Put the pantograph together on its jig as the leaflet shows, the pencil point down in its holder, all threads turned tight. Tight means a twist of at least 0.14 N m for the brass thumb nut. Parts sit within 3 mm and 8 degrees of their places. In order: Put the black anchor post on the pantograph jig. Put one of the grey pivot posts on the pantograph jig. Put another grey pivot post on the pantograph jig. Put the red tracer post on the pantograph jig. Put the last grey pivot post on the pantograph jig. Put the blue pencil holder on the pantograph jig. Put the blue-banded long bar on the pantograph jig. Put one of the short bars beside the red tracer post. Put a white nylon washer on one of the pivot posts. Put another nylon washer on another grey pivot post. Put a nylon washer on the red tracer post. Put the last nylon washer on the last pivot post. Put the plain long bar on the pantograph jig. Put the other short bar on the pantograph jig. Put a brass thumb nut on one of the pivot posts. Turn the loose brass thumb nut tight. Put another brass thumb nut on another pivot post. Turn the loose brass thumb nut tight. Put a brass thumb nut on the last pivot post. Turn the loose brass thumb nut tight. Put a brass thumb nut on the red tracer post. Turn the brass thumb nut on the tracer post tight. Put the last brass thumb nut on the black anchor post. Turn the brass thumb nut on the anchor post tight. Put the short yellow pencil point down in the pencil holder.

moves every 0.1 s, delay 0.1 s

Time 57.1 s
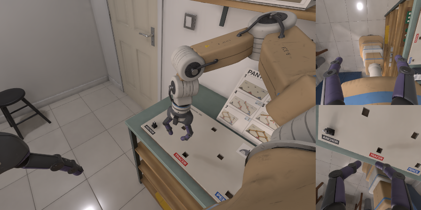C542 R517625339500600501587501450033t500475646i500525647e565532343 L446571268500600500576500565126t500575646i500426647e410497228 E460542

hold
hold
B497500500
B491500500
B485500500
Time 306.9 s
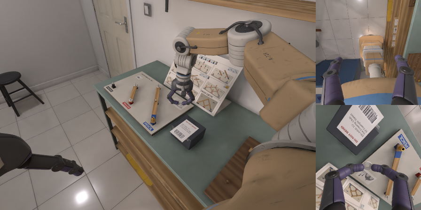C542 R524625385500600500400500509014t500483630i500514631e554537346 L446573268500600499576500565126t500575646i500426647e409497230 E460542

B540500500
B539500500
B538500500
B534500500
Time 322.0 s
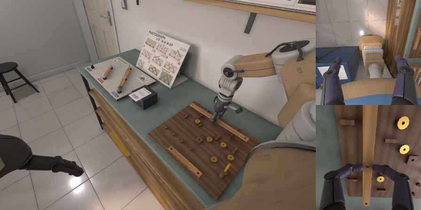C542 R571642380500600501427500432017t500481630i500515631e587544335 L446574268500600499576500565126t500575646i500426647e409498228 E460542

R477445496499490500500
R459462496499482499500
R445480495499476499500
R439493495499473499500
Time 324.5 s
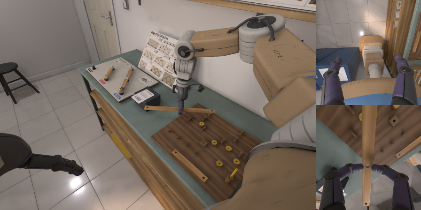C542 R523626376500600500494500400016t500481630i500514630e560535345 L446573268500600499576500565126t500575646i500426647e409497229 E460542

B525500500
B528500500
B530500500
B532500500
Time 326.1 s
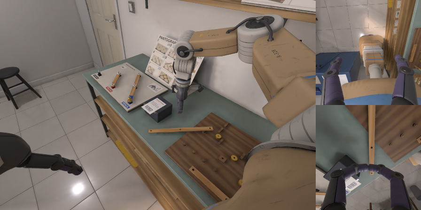C542 R523626376500600500494500400000t500493630i500505630e561535344 L445573269501600499576500565126t500575646i500426647e411498228 E460542

Ri500494497
hold
Rt500503498
Ri500495497
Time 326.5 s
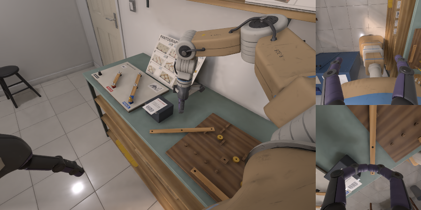C542 R523626376499600500494500400000t500492629i500505630e561535344 L446573268500600499576500565126t500575646i500426647e409497229 E460542

Rt500502498 L498500500
hold
Ri500496497
R501498497t500502498
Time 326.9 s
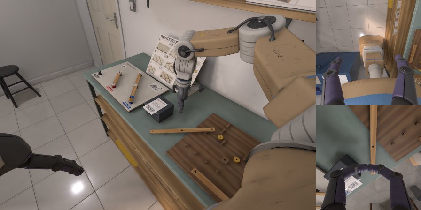C542 R523626376500600500494500400000t500492629i500504630e562534344 L446573268500600499576500565126t500575646i500426647e410497228 E460542

R505498493498498498500t500497500i500503499
R510498488496496496500t500487501i500514501
R512498485495495496500t500482501i500522501
R511498485495496496500t500485501
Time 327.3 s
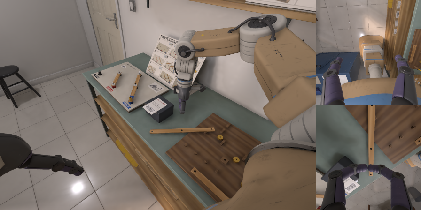C542 R526626373503600497498497400011t500484630i500512630e562534344 L446573268500600499576500565126t500575646i500426647e410497228 E460542

R508498490
R503498495499499499500t500498500i500504500
hold
Rt500501500
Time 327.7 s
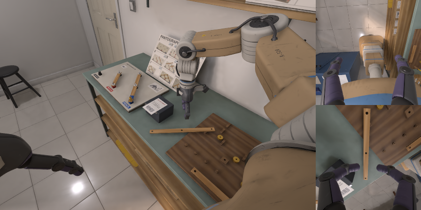C542 R529626370506600493500493400037t500473630i500526631e562534344 L446573268500600499576500565126t500575646i500426647e410497228 E460542

Ri500499500
Rt500501500
R500499498
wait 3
R500511498
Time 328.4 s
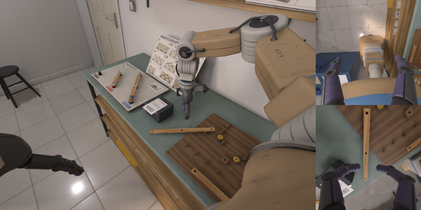C542 R528626370506600493500493400034t500474630i500525631e562534344 L446573268500600499576500565126t500575646i500426647e410497228 E460542

R500525498
R501542498
R501550499
R501546499
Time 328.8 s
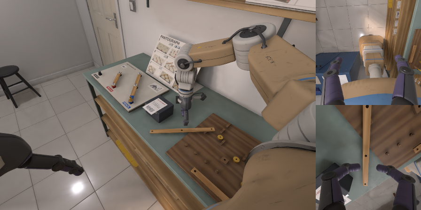C542 R529642370506600492500492400034t500474630i500525631e558543344 L446573268500600499576500565126t500575646i500426647e410497228 E460542

R500531498
R500515498
R500504498
hold
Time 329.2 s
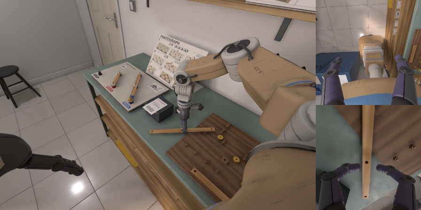C542 R529651370506600493500493400034t500474630i500525631e556548344 L446573268500600499576500565126t500575646i500426647e410497228 E460542

hold
R499505500
R498513500
R499515499
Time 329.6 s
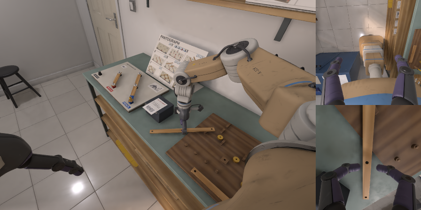C542 R528654370506600493500493400034t500474630i500525631e554550344 L446573268500600499576500565126t500575646i500426647e410497228 E460542

R500511498
R500505498
hold
hold
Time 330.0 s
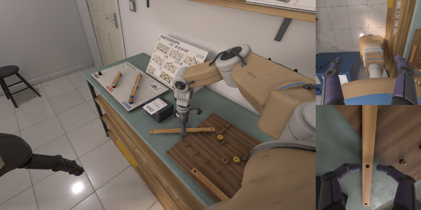C542 R528658370506600493500493400034t500474630i500525631e553553344 L446573268500600499576500565126t500575646i500426647e410497228 E460542

R500498499t500504500i500495500
hold
Rt500504500i500495500
Rt500503500i500495500
Ri500495500
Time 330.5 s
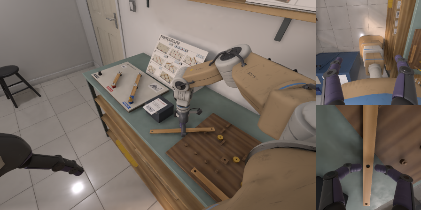C542 R528658370506600493500493400025t500478630i500520631e553553344 L446573268500600499576500565126t500575646i500426647e410497228 E460542

Rt500503500i500495500
Rt500503500i500495500
Rt500504500i500498500
Rt500500499i500497499
Rt500502498i500494497
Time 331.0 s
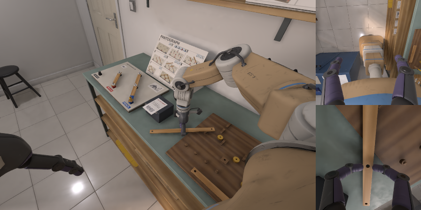C542 R528658371506600493500493400018t500481630i500515631e553553344 L446573268500600499576500565126t500575646i500426647e410497228 E460542

hold
Rt500504498i500494497
Ri500494497
Ri500493497
hold
R500497498
R500489498
R500477498
R500459498
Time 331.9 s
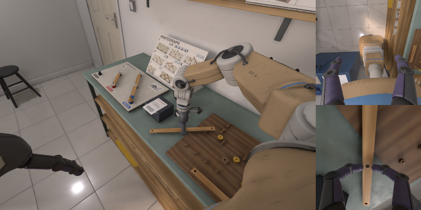C542 R528654370506600493501493400018t500481630i500515631e555550344 L446573268500600499576500565126t500575646i500426647e410497228 E460542

R500444499e511467502
R497437502501501500500e509464501
R494441505502503501500
R489459510504505503500
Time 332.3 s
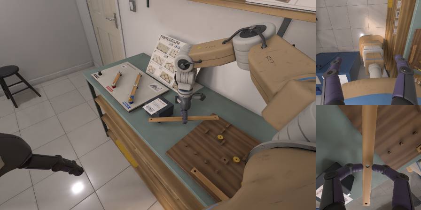C542 R527630372504600496499496400017t500481630i500515631e561536344 L446573268500600499576500565126t500575646i500426647e410497228 E460542

R486481513505505505500
R490493509
R496496502501502501500
hold
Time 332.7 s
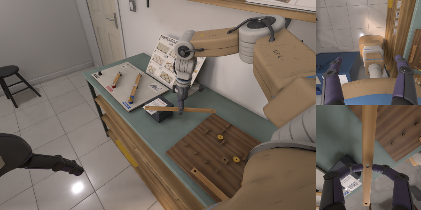C542 R523626376500600500494500400018t500481630i500515631e561535344 L446573268500600499576500565126t500575646i500426647e410497228 E460542

R500498498
hold
B502500500
B504500500
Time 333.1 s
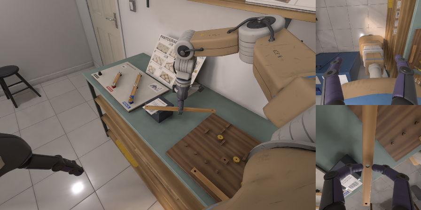C542 R523626376500600500493500400018t500481630i500515631e561535344 L446573268500600499576500565126t500575646i500426647e410497228 E460542

B508500500
B511500500
B515500500
B518500500
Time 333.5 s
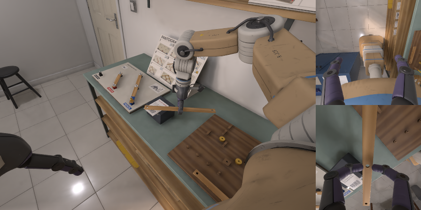C542 R523626376500600500493500400018t500481630i500515631e560535344 L446573268500600499576500565126t500575646i500426647e410498229 E460542

B521500500
B524500500
B526500500
B529500500
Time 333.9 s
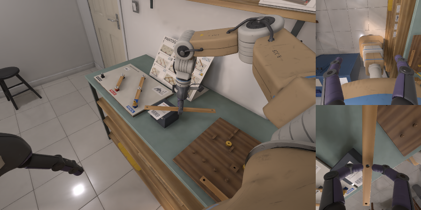C542 R523626376500600500493500400018t500481630i500515631e560535344 L446573268500600499576500565126t500575646i500426647e410498228 E460542

B532500500
B535500500
B537500500
B539500500
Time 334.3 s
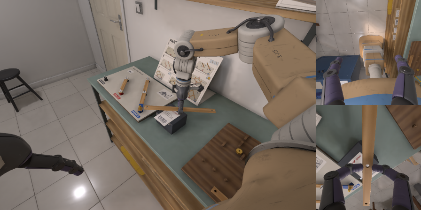C542 R523626376500600500493500400018t500481630i500515631e560535344 L446573268500600499576500565126t500575646i500426647e410498229 E460542

B540500500
B543500500
B545501500
B546501500
